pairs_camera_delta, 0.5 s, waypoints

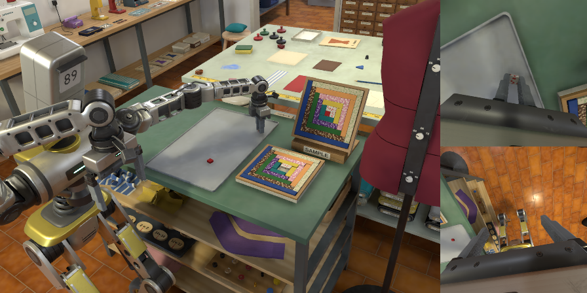R -221 96 886, 8 82 56, -57 50 -65, 110. L 173 -76 1696, 8 83 56, 34 50 -79, 18. Base. Camera 927, -8 -82 -56

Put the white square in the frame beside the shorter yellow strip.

R: position x=+0 y=+0 z=+0 | L: position x=+4 y=-24 z=-71 rotation rx=-0.3 ry=-4.7 rz=-3.2 grip=-18 | base forward=+0 left=+0 turn_left=+0.0
